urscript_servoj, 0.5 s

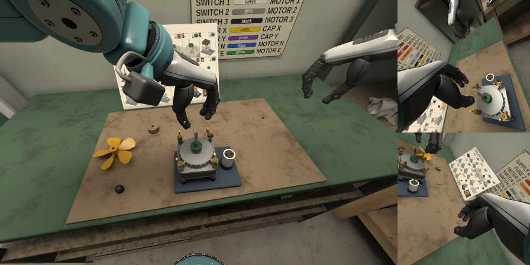R joints 137 71 -100 108 111 -70 -7, 499 -288 202, 0 0 -100, 70 71 0, 24, tips 15 28 125, 23 66 126, 6 67 126. L joints 132 32 -89 123 91 -63 48, 423 5 198, 3 -1 -100, -65 76 -2, 35, tips 15 -22 125, 24 -71 126, 7 -72 126. Torso joints 190. Base. Head 0 48. Camera 199 0 400, 67 0 -74, 0 -100 0
servoj([2.3827, 1.2422, -1.7454, 1.8915, 1.9357, -1.2163, -0.1155]) # right
rq_move(192) # right
set_thumb([0.015, 0.028, 0.125]) # right
set_index([0.023, 0.066, 0.126]) # right
set_middle([0.006, 0.067, 0.126]) # right
servoj([2.3099, 0.5527, -1.5563, 2.1452, 1.5849, -1.1004, 0.8415]) # left
rq_move(163) # left
set_thumb([0.015, -0.022, 0.125]) # left
set_index([0.024, -0.071, 0.126]) # left
set_middle([0.007, -0.072, 0.126]) # left
set_torso([0.190])
set_base([0.000, 0.000, 0.0000])
set_head([0.0002, 0.8385])

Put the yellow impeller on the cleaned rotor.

servoj([2.3812, 1.2425, -1.7466, 1.8921, 1.9343, -1.2152, -0.1158]) # right
set_thumb([0.015, 0.027, 0.125]) # right
servoj([2.0751, 0.9448, -1.5461, 2.1602, 1.8316, -1.0285, -0.0180]) # left
rq_move(164) # left
set_thumb([0.015, -0.021, 0.125]) # left
